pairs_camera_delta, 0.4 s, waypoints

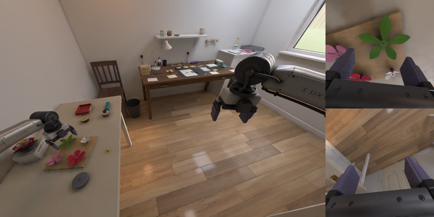R 242 28 397, 0 77 64, 100 6 -7, 94. L -570 183 636, 0 77 63, 37 -59 72, 94. Base. Camera 613, 0 -77 -63

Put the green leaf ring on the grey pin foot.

L: position x=-12 y=+23 z=+22 rotation rx=+0.1 ry=+1.5 rz=+1.4 | base forward=+0 left=+0 turn_left=+0.0
